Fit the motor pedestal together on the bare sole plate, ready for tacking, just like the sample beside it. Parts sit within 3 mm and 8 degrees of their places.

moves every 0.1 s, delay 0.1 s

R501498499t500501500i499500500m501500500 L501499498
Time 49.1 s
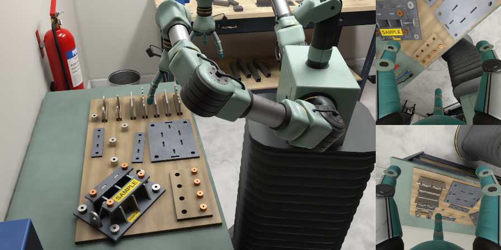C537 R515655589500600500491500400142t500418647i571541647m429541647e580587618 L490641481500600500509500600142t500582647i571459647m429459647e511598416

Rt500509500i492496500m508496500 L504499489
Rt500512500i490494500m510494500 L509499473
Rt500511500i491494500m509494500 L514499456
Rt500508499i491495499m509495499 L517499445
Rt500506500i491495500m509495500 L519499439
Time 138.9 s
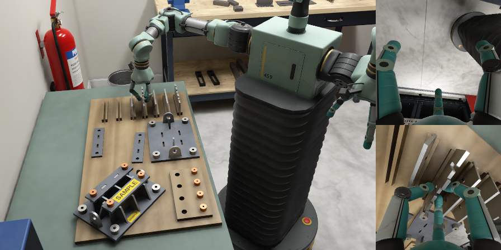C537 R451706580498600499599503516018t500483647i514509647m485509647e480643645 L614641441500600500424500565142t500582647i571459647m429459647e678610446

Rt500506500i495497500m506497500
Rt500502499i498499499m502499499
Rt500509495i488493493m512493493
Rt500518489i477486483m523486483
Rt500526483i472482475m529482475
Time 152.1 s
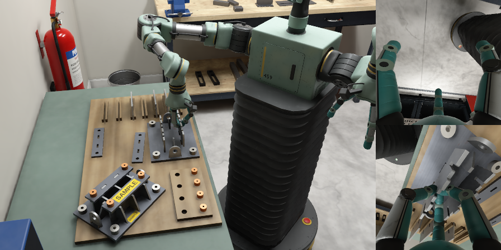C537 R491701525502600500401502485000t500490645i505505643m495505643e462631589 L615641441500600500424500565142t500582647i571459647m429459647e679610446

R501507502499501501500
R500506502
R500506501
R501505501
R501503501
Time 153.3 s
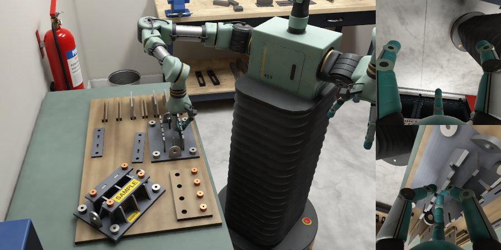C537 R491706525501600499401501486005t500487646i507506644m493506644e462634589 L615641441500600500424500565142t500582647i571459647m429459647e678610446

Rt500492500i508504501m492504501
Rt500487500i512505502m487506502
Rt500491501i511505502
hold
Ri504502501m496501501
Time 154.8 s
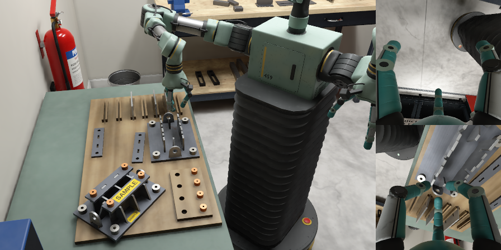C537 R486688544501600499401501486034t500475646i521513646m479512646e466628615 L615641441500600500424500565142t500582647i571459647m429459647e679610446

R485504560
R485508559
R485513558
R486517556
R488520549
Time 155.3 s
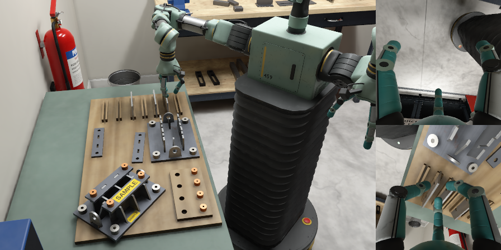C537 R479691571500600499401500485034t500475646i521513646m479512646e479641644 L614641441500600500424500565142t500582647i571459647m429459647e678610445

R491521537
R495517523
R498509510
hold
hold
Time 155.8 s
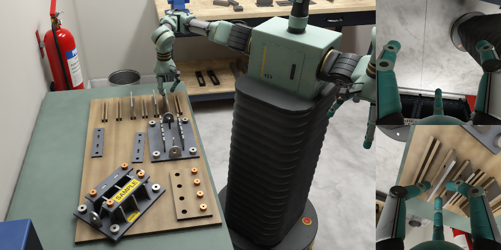C537 R475699584500600500401500485034t500475646i521513646m479512646e486647653 L614641441500600500424500565142t500582647i571459647m429459647e678610445

hold
R501499501
R500503501
R500511500
R500516499
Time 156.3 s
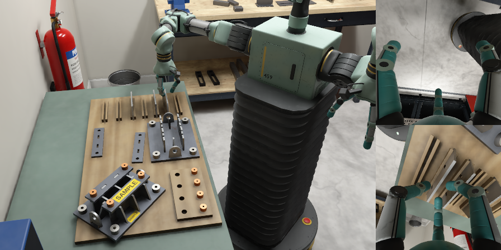C537 R475701584500600500401500485034t500475646i521513646m479512646e486647653 L614641441500600500424500565142t500582647i571459647m429459647e678610445

R501516500499499500500
R501512500
R501508501
hold
hold
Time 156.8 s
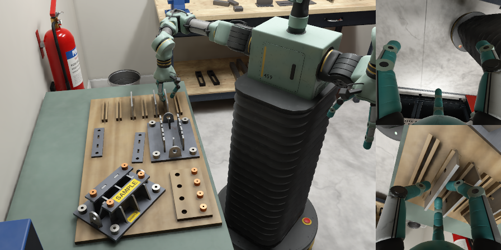C537 R475707583500600499401500484034t500475646i521513646m479512646e487648653 L614641441500600500424500565142t500582647i571459647m429459647e678610445

hold
Rt500508500i492495500m508495500
Rt500512500
Rt500512499m507496500
Rt500514497
Rt500514496
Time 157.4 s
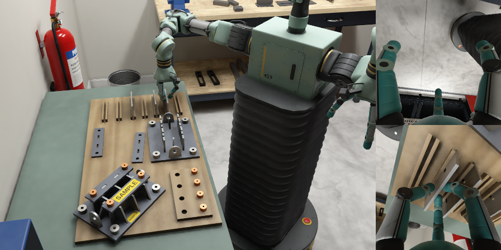C537 R475707583500600499401500484015t500487646i514508647m486508647e487648653 L614641441500600500424500565142t500582647i571459647m429459647e678610445

Rt500516495
Rt500516494i499497500m501497499
Rt500517492i498493499m502494498
Rt500520488i498489498m502489497
Rt500520487i497485496m502485496
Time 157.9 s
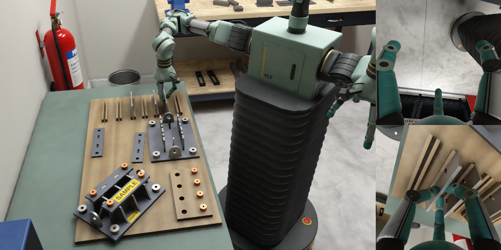C537 R475706583500600499401500484011t500495646i514511648m486511647e487648653 L615641441500600500424500565142t500582647i571459647m429459647e678610445

Ri496483494m504484494
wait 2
R500494500
R501487500
R501477499500502501500
R502469496500504501500
R503464485500513501500
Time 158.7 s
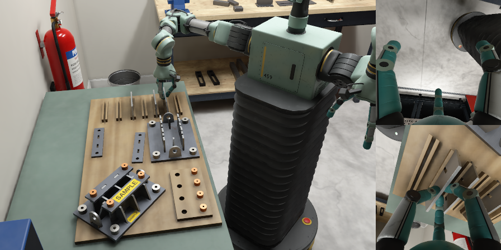C537 R475702583500600499401500486011t500495646i514511647m486511647e486647653 L614641441500600500424500565142t500582647i571459647m429459647e678610445

R505464474500521501500
R506469467501529501500
R506476465501532501500e475473463
R506481466501534502500e477471464
R505483468500535502500
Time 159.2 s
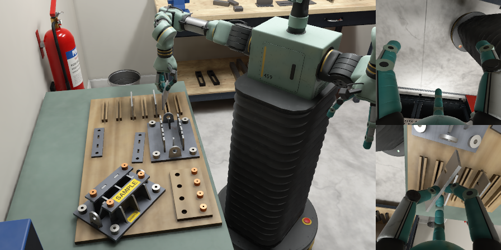C537 R477689570498600501403498524011t500495646i514511647m486511647e475636638 L614641441500600500424500565142t500582647i571459647m429459647e678610445

R506486469500535502500
R505488469500535502500
R505490469501535501500
R505491468501535501500
R505493467501534501500
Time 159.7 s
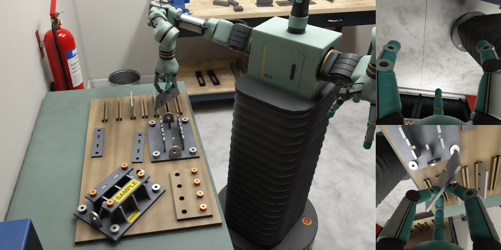C537 R478684557496600503427495568011t500495646i514511647m486511647e469629624 L614641441500600500424500565142t500582647i571459647m429459647e678610445

R506495466501534501500
R506498467501533501500
R505502469501530501500
R504508475501523501500
R503513483500515500500
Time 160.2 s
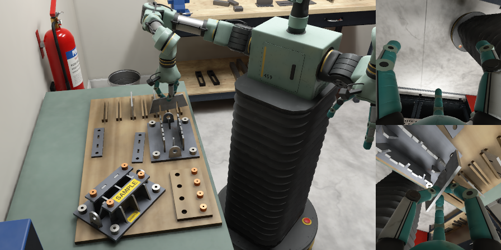C537 R481684540498600508475492596011t500495646i514511647m486511647e464625603 L614641441500600500424500565142t500582647i571459647m429459647e678610446

R502510492500508500500
hold
hold
R501498501
hold
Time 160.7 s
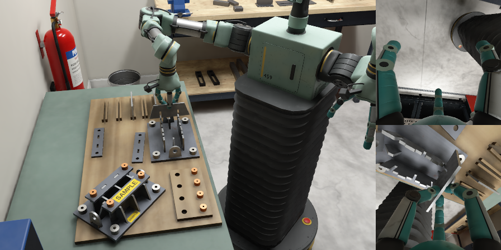C537 R481687537499600508485492599011t500495646i514511647m486511647e463627600 L614641441500600500424500565142t500582647i571459647m429459647e679610446

hold
R501498500499499501500
R501499500498499502500
R501500500
R501501501
R501503501
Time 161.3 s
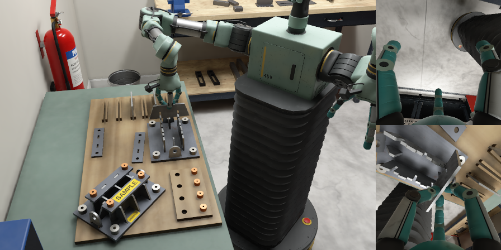C537 R481688536497600507484493598011t500495646i514511647m486511647e463627600 L614641441500600500424500565142t500582647i571459647m429459647e679610446

R501505501
R500506501
R500505501
R501503501
hold
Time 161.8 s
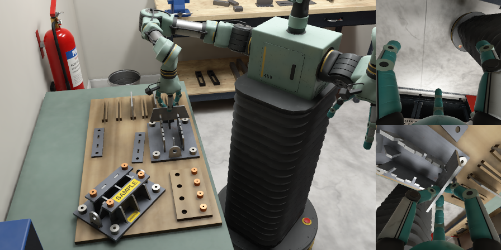C537 R481691536497600507484493598011t500495646i514511647m486511647e463629600 L614641441500600500424500565142t500582647i571459647m429459647e679610446

hold
hold
R501502501499500500500
R500507501499501500500
R500510502
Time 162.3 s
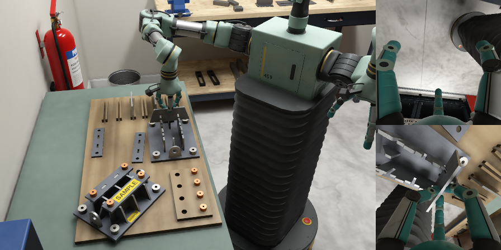C537 R481693536497600506484494599011t500495646i514511647m486511647e463629600 L615641441500600500424500565142t500582647i571459647m429459647e679610446

R500509502
R501508501
R501506500
R501508501
R501511501
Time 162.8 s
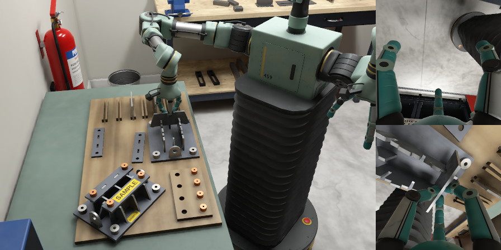C537 R481697536497600506485494599011t500495646i514511647m486511647e463632600 L614641441500600500424500565142t500582647i571459647m429459647e679610446

R501513501
R501511501
R500509501
R500506501
hold
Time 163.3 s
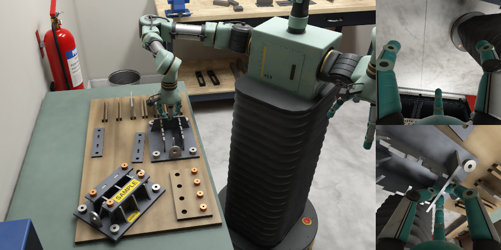C537 R481703537497600506485494599011t500495646i514511647m486511647e462635600 L614641441500600500424500565142t500582647i571459647m429459647e679610446

hold
Ri500494499m500496500
Ri499491498
Ri499487496m501495499
R501500502t500514491i496492497m501495499
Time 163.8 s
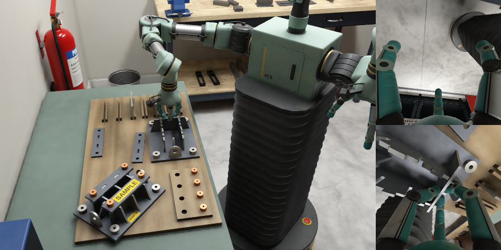C537 R481704536497600506485494599012t500497645i514513648m486513648e462636600 L615641440500600500424500565142t500582647i571459647m429459647e679610446

R501499503t500505497i500496499m500498499
R500499505t500499500i501500500m499500500
R500498506t500498500i502501500m497501500
R500497507t500497499i503502500m496502500
R500489507t500498499i504502500m495502500
R499481507500502500500t500490499i504500500m494501500
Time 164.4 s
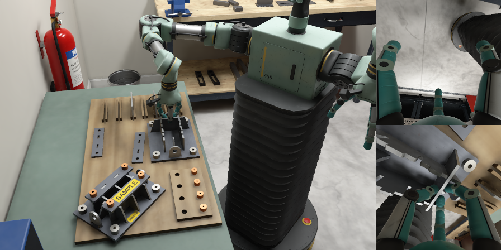C537 R481704537497600506485494599018t500491647i515514648m485514647e463636601 L615641440500600500424500565142t500582647i571459647m429459647e679610446

R497475511499507500500t500490499i501497500m497498500
R494475518499515500500i499496499m500496499
R490480527498523500500t500498500m504495499
R488485532498530500500i498498499
R487491534498534500500
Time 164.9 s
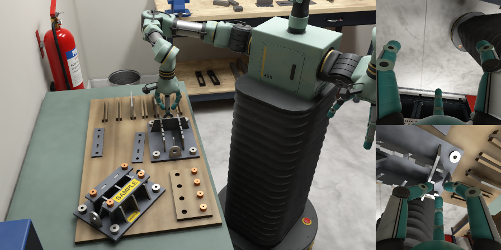C537 R478694545498600504506496600025t500480646i517511647m482511647e465633614 L615641441500600500424500565142t500582647i571459647m429459647e678610446

R488494533498535500500m501499500
R488496532498535500500i500499500
R489498532498535501500
R489500531498535501500
R489501531498535502500
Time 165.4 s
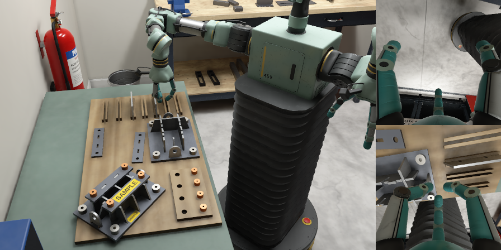C537 R473692559500600501554499584023t500480646i517510647m484510646e470637628 L614641441500600500424500565142t500582647i571459647m429459647e678610446

R489502532498535502500
R489504533498535502500
R489507533498534502500
R488510533499532502500
R490513528500526502500
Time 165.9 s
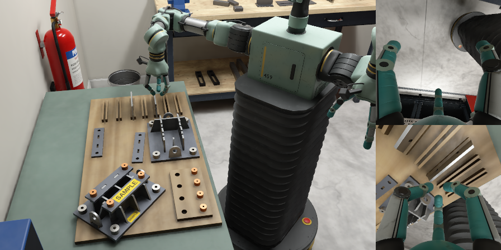C537 R467694575497600498593504537023t500480646i517510647m484510646e481642646 L614641441500600500424500565142t500582647i571459647m429459647e678610445

R493515521500519501500
R497511512500510501500
R499505505
hold
hold
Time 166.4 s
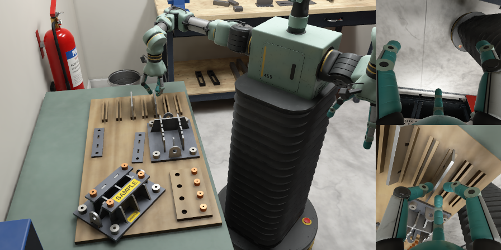C537 R464700582495600499599505515023t500480646i517510647m484510646e484644651 L614641441500600500424500565142t500582647i571459647m429459647e678610445

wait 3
R501498500
hold
hold
R501506500
R501514500
R501518500500501500500
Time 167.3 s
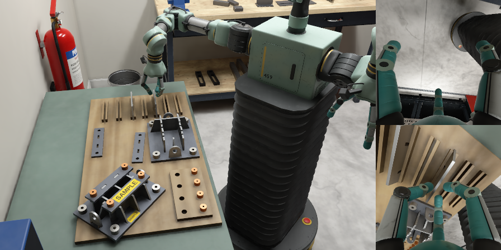C537 R464702581495600499599505516023t500480646i517510647m484510646e484644650 L614641441500600500424500565142t500582647i571459647m429459647e678610445

R501515500
R501510500
R501506501
hold
hold
